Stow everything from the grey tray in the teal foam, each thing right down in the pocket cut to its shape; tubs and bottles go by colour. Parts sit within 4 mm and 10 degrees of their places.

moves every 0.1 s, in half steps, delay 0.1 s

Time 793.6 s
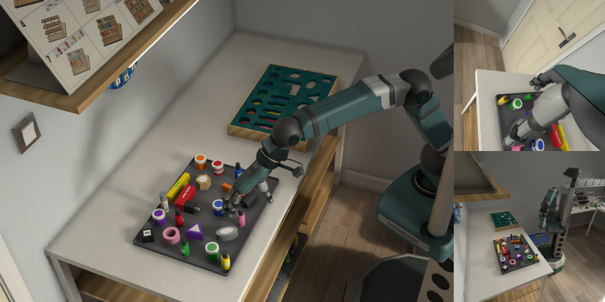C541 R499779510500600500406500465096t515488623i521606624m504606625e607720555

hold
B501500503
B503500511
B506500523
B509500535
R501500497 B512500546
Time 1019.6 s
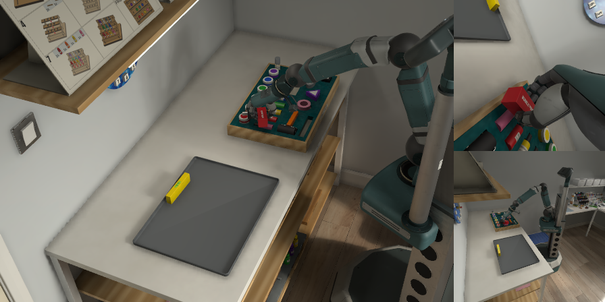C541 R515806648502595530401498515027t516526624i522567625m504570626e612715593

R555492605502524499500
R557492605502524499500
R557492603502522499500
R557492603502522499500
R557490605503522501500
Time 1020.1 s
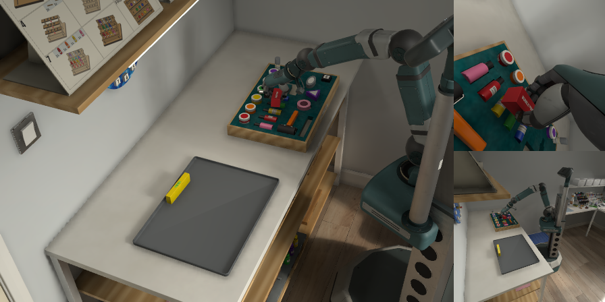C541 R529804674509595529406498534027t516526624i522567625m504570626e613716599

R559492604503522501500
R556496601502520499500
R553502598500520500500
R548518585500516500500
R539534567503512501500
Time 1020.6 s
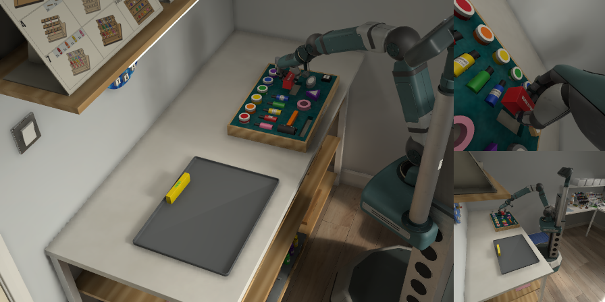C541 R542804698514595527414498551027t516526624i522567625m504570626e612719608

R523540539503506501500
R510536516
R506522504500500500500
R503508501
R500500500500500500500
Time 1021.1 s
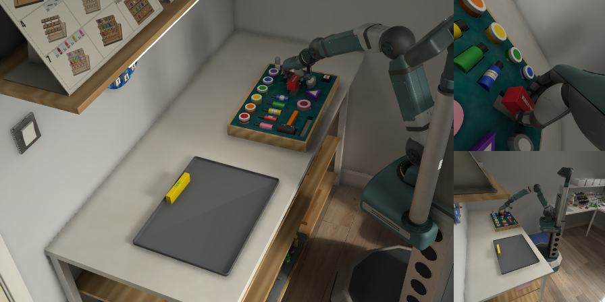C541 R546812703514595528415497553027t516526624i522567625m504570626e611721612

hold
hold
R503502501506498500500
R504506501511494500500
R504510501
R502510499
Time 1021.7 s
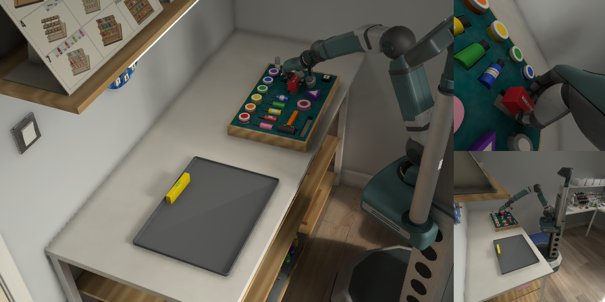C541 R546813703513594532414495551027t516526624i522567625m504570626e611721612

R500510500
R500510500
R500510500
R500510500t500517495i499490498m500491497
R500508500
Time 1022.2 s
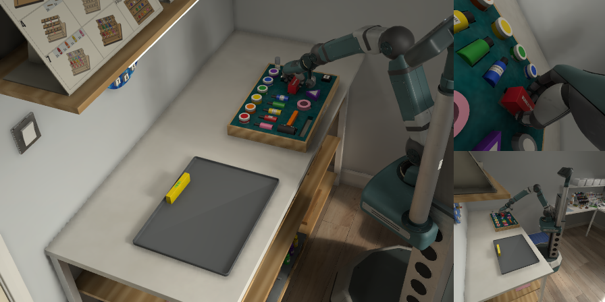C541 R546816703513594532414495551027t516526624i521567625m504570626e610722613

R500508500
R500510500
R500510500
hold
hold
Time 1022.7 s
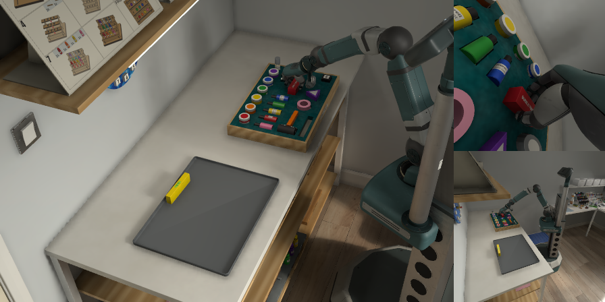C541 R546818703513594532414495551027t516526624i521567625m504570626e610722614

hold
Rt500509498i500495499m500495499
R502496499t500501500i500499500m500499500
Rt500498500i500502500m500502500
Rt500496500i500504500m500504500
Rt500494500i500508500m500506499
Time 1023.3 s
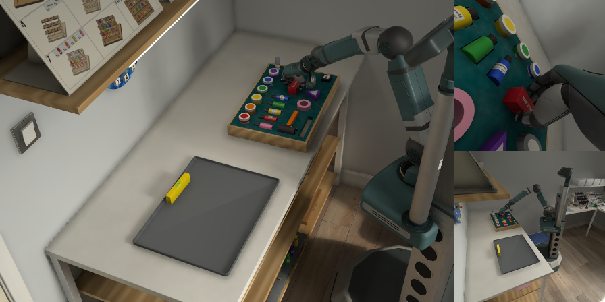C541 R546818703513594532414495551031t516524624i521569625m504571626e610722614

Rt500494500
Rt500496500i500504500m500502499
R500498500
R500484500
R497468497
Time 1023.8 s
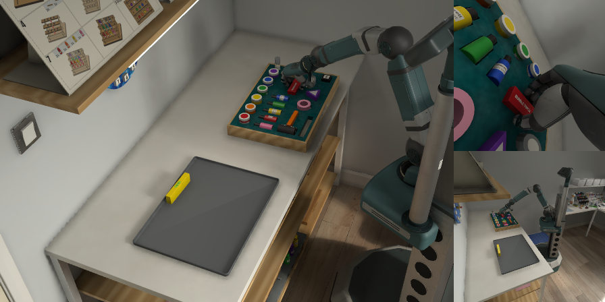C541 R546817703513594532414495551043t515518624i521576626m504576625e610722613

R486454484499500503500
R471452468496498506500t500504500i500495500m500495500
R452462445494498506500i500497500m500499500
R437478427491496510500i500496500m500496500
R429492417489496510500t500503500m500499500
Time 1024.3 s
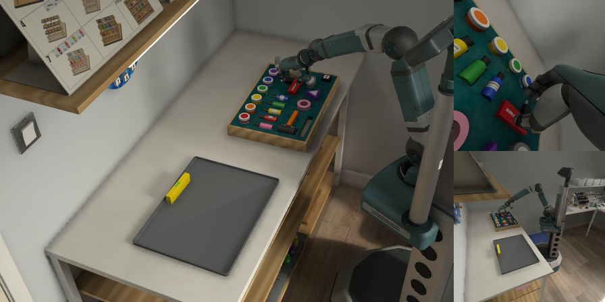C541 R539807695509595529414493550037t516521624i521573626m504574625e611719607

R426498414489496510500t500501500m500498500
R426500414489494510500t500503500i500497500
R426502414488494509500t499500500i500500499
R426502414486496509500i500501500
R426502414486496509500
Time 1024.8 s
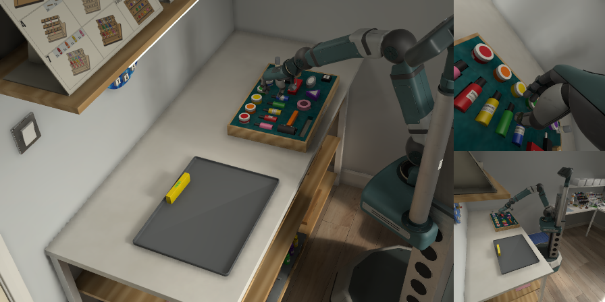C541 R520807673500598520412490547033t515523624i521570625m504572625e608718601

R426500414486496509500
R425500412486496509500
R425500412488496507500
R426502414488496507500
R426502414486496507500
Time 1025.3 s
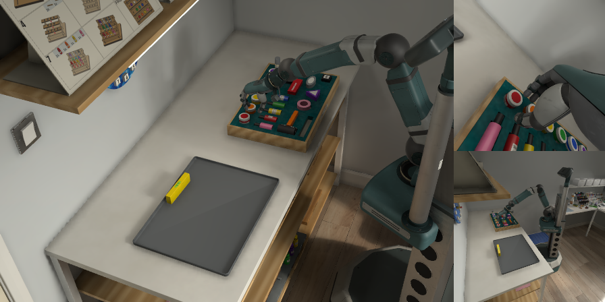C541 R501807651493599508411490545034t515522624i521572626m504571625e601720598

R425500412486496507500
R425502412485496505500
R426502414485498505500
R426502414485498505500
R428502413487498505500
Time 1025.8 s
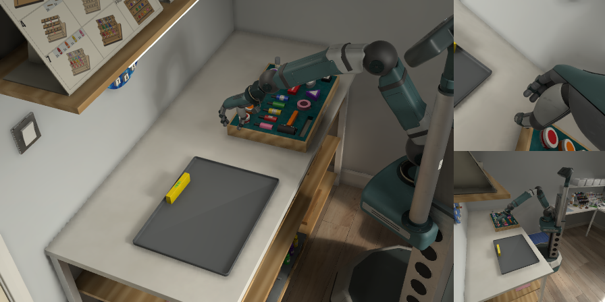C541 R482808630488599496411491544034t515522624i521572626m504571625e592724595

R426500414487498505500
R426500414484500504500
R426502414484500504500
R428502413486500503500
R428502413486500503500
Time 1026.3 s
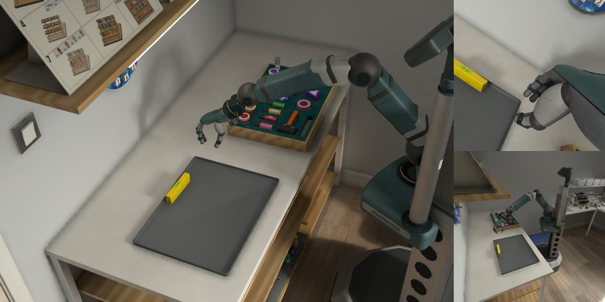C541 R463808608485597483411494544034t515522624i521572626m504571625e579732590

R429502415484502504500
R427506416484502504500
R431512421485502501500
R442526434488502502500
R456540448490502502500
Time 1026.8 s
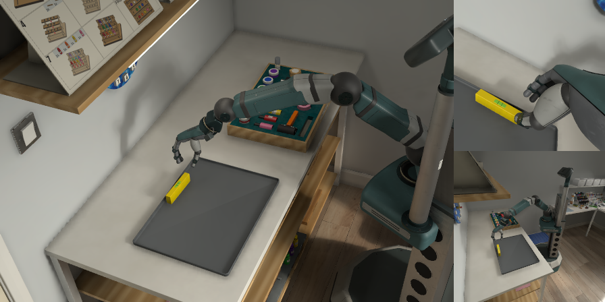C541 R445810586484594471411499546034t515522624i521572626m504571625e566746584

R476542468
R491538486
R499520498
R500508500
hold
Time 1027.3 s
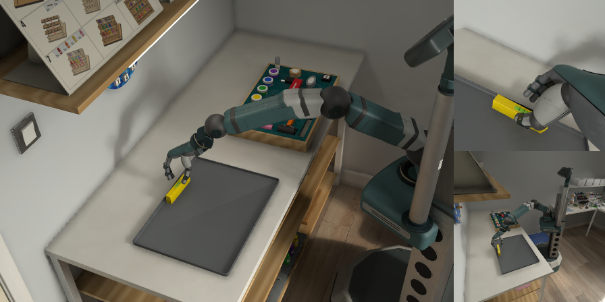C541 R440818581483593468412500547034t515522624i521572626m504571625e563751583

hold
R502514499
R502528499t500504500i500495500m500496500
R502536499
R500530500t500504500i500494500m500496500
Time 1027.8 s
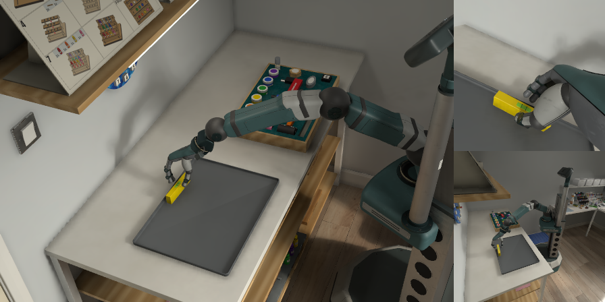C541 R440823581483593468412500547028t515525624i521568626m504569625e562752583

R500518500t500504500i500494500m500496500
R502508499t500504500m500496500
R512500493500498500500t500504500m500496500
R522498490504494499500t500501500i500498499m500499500
R519498489511486496500t501505499i500496499m500499500
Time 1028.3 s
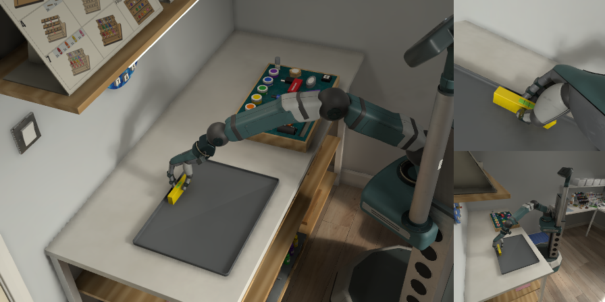C541 R443825579484594469411500545018t515530624i521562625m504564625e563751583

R513498489520474491500t501509498i500494498m500497499
R510500488528462490500i499493498
R513498489535454490500t500508498i499492498
R514500491538450493500
R510500492538446495500t500507498
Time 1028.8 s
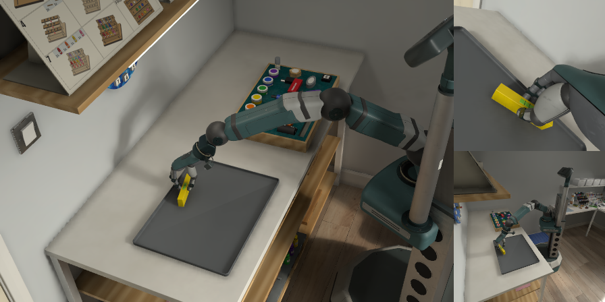C541 R447825578498600491401499513014t515532624i521560625m504562625e562751581

R507502491540446498500t500506499i500495499
R505502492539446503500t500504499i500496499m501500500
R504502492536450506500t500503499i500497499
R504504494532458507500t499502499i500497499m500501500
R503504497524468508500t499501499
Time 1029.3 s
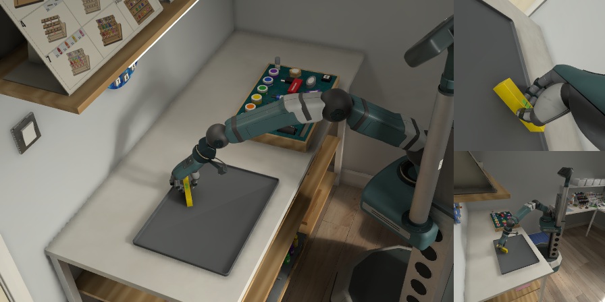C541 R448825577492597523405500468016t516531624i521561625m505562624e563750579

R504502499517478506500t499503499
Rt500507498i500494498m500499500
Rt500510498i500493498m500498500
R499502498500500500500
Rt500509498
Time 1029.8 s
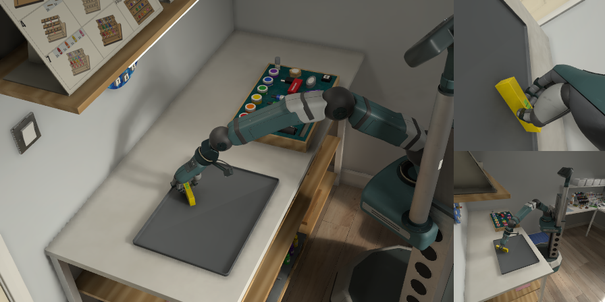C541 R448825577487595529409500459014t515531624i521561625m504561624e564748578

Ri500492498
hold
R500498500
R500486500
R503470501
R515450512500502500500
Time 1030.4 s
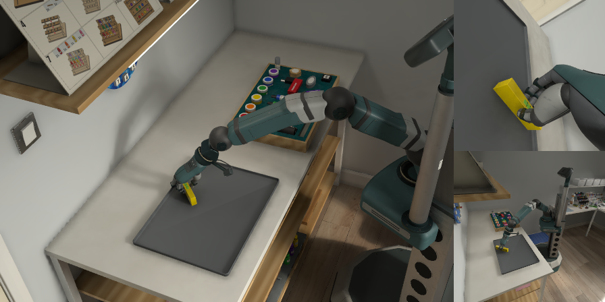C541 R448824577487595529409500459014t514532624i522560625m504561625e565748578

R534438522500504500500
R557446539498508501500
R576460551498510501500t503509498m500498499
R588474560499512498500
R592482560499512498500
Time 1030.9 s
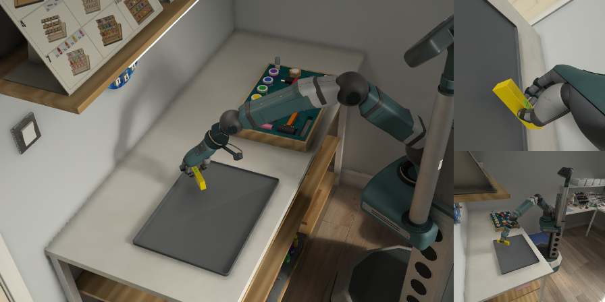C541 R461812585488595529407499465014t514531624i522560625m504561625e579732582

R593488562499512498500
R591490563500514500500
R592490565498514501500
R592490565497516499500
R592488565499516498500
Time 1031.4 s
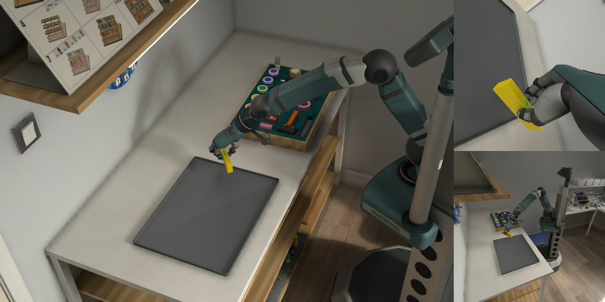C541 R484809601491595529403498476014t515531624i522560625m504561625e598720585

R592488565499516498500
R592488565499518498500
R592490565497520499500
R592490566499520498500
R592488566499520498500
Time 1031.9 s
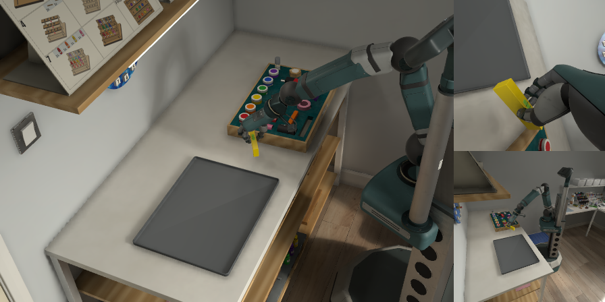C541 R508806616495596529400498492014t515531624i522560626m504561625e616714586

R592488566500522500500
R590488567500524500500
R590488567499524498500
R592490566499526498500
R592494566500526500500
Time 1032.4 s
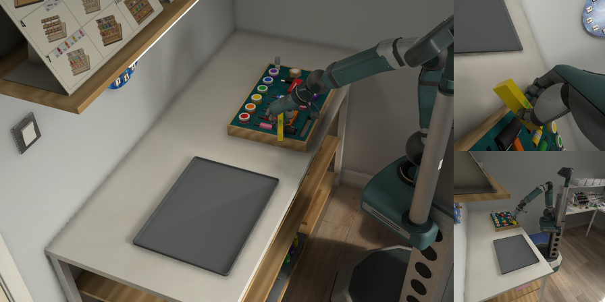C541 R531803632501596528401497511014t515531624i522560626m504561625e631711582

R587500564500526500500
R574516556499524498500
R559532545499518498500
R536538529500512500500t503509497i499492497
R516536515
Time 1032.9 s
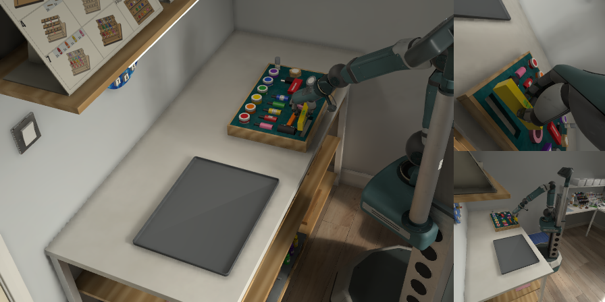C541 R550808644506596527405497530014t515531624i522560625m504561625e636711579

R505522507
hold
hold
hold
hold
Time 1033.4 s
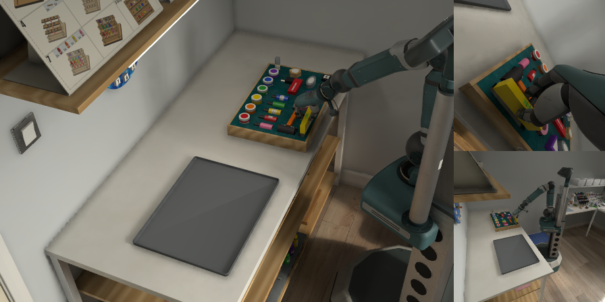C541 R551811645506596527405497532014t515531624i522560625m504561624e634711580

hold
R500502500500502500500
R499506503499504503500
R499510504498508505500
R499510504498508505500
R501510502
R500510500
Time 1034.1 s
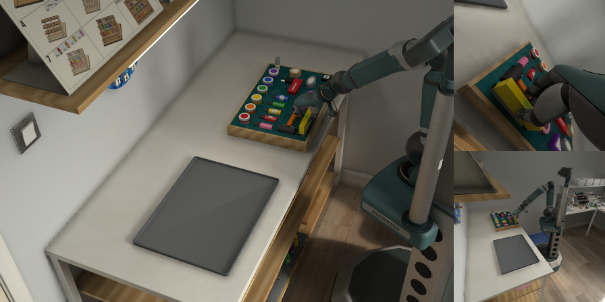C541 R551813646504597525407495536014t515531624i522560625m504561624e633711581

R500510500
R500510500
R500510500
R500510500
R500510500
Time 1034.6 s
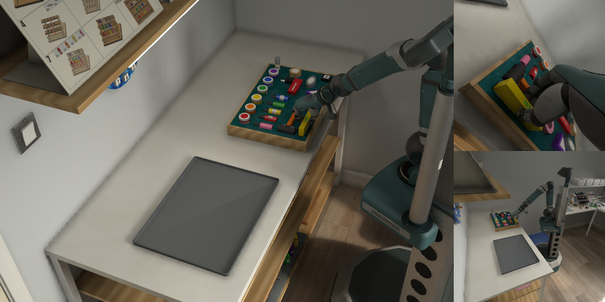C541 R551816646504597525407495536014t515531624i522560625m504561624e631711583

R500512500
R500512500t503508498i499493498m500499500
Rt501504499i499497499
R500498500t500499500i500501500m500501500
Rt500497500i500502500m500503500
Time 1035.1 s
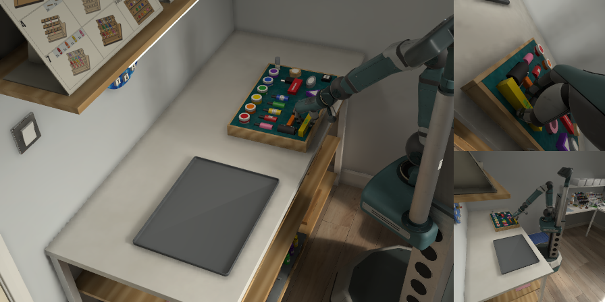C541 R551818646504597525407495536015t515531624i521560625m504561625e630711584

Rt500496500i501504500m500505500
Rt500494500i500508500m500506500
Rt500497500i500507500
Rm500503501
R500490500i500501500
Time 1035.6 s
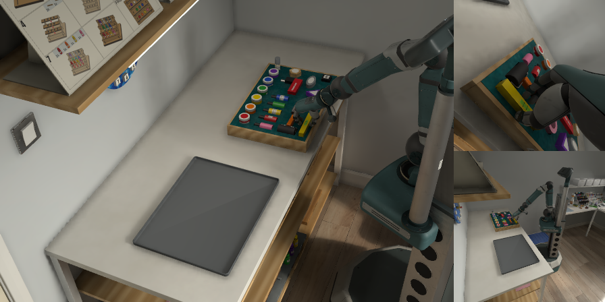C541 R551818646504597525407495536028t515525624i521568625m504567625e630711584

R500476500
R502452499498502501500
R501434497496504501500t500497500i500502500m500503500
R506422498491512503500t500485501i500514500m500515500
R508422497484520504500t500474500i500526500m500523500
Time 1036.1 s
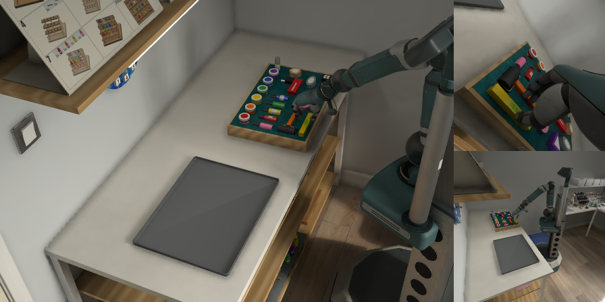C541 R551809645504597524407495537029t515525624i521569625m504569626e635711579

R509428497479526506500t500469499i500533498m500531500
R511434496479528508500t500476498i500523498m500524499
R511444496481526507500m500515499
R509452497483524506500
R506460500486518503500
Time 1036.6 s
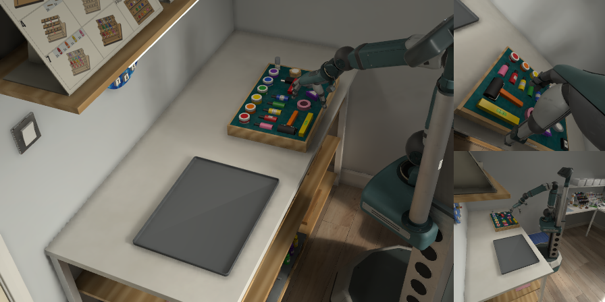C541 R553790643501600506419498558096t515489623i522605624m504606625e643712572

R506466500492512501500
R504470499496506501500
R500470500
R500478500
hold
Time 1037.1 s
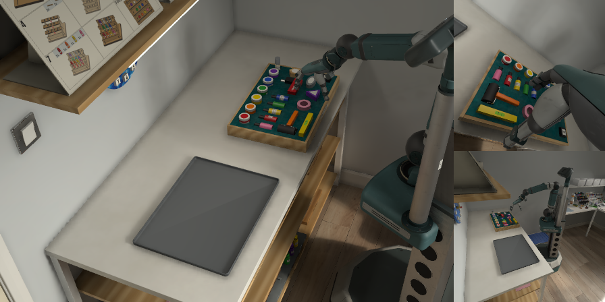C541 R554781643500600500424500565096t515488623i522605624m504606625e645712571

R500498500
hold
hold
hold
hold
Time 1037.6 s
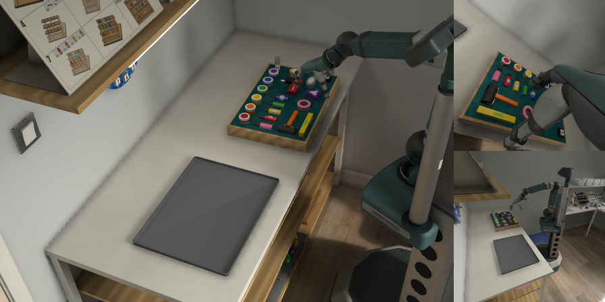C541 R554781643500600500424500565096t515488623i522605624m504606625e645712571

hold
hold
hold
hold
hold
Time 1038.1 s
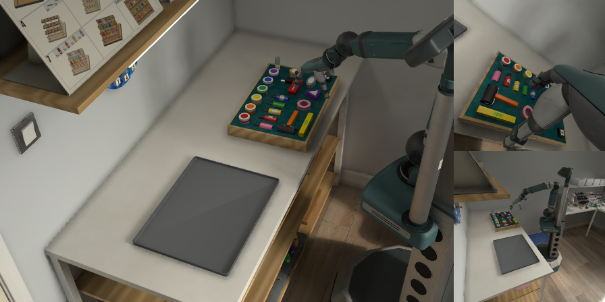C541 R554781643500600500424500565096t515488623i522605624m504606625e645712571

hold
hold
hold
hold
hold
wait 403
done
